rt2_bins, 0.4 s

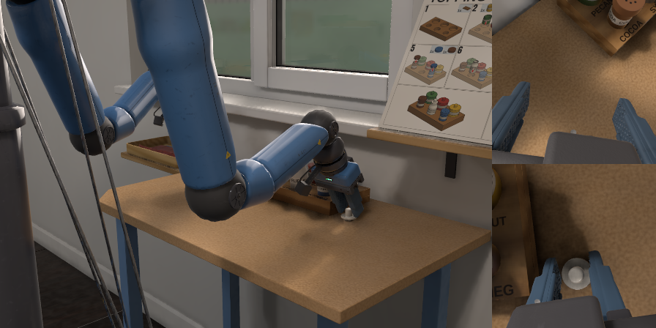R 598 -156 30, 50 0 -86, 0 -100 0, 31. L 580 279 121, 36 -50 -79, -82 -58 0, 88. Base. Camera -406 -889 447, 66 70 -25, 73 -69 -1

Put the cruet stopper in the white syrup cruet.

0 128 128 128 128 128 128 254 128 128 128 128 128 128 15 128 128 128
